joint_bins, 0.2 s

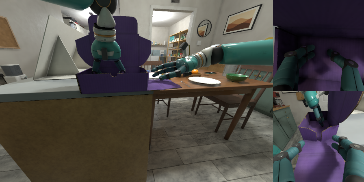R joints 57 65 -38 83 143 -63 6, 535 -168 172, 5 95 -31, 100 -5 0, 74, tips 0 -47 146, 12 44 147, -12 44 147. L joints 108 39 -80 94 -109 83 -14, 565 30 154, 37 7 -93, -5 -99 -9, 33, tips 0 32 146, 12 -18 147, -12 -18 146. Torso joints 429. Base. Camera 192 -17 251, 91 -16 -38, -17 -98 0

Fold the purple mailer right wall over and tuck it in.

129 126 127 128 126 130 129 153 128 128 128 128 128 128 128 128 128 128 128 128 128 128 128 128 42 128 131 127 128 131 127 128 131 127 128 128 128 128
